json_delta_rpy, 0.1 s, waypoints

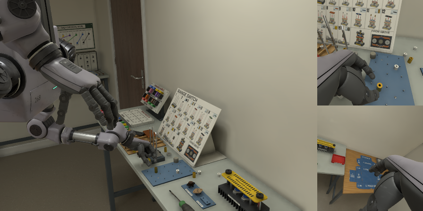R 325 -310 514, 0 0 -100, 100 0 0, 96, tips 15 -12 123, 26 105 124, 5 106 125, -16 106 122, -40 102 103. L 355 319 49, 45 -35 -82, -50 -86 9, 13, tips 15 -27 124, 22 -66 126, 5 -44 74, -11 -40 66, -27 -38 59. Base. Camera 554 -887 752, -12 94 -33, 99 11 -4

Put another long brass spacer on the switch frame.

{"right": {"position": {"x": 0.0, "y": -0.1, "z": -0.1}}, "left": {"position": {"x": 5.5, "y": -4.4, "z": -15.0}, "grip": 0.13, "thumb": {"thumb_x": 0.2, "thumb_y": -0.5, "thumb_z": 0.0}, "index": {"index_x": 0.2, "index_y": 0.5, "index_z": -0.7}, "middle": {"middle_x": 0.0, "middle_y": 0.0, "middle_z": 0.1}, "ring": {"ring_x": -0.1, "ring_y": 0.0, "ring_z": 0.1}, "little": {"little_x": -0.1, "little_y": -0.2, "little_z": 0.0}}, "base": {"forward": 0.2, "left": 0.1, "turn_left": 0.0}}
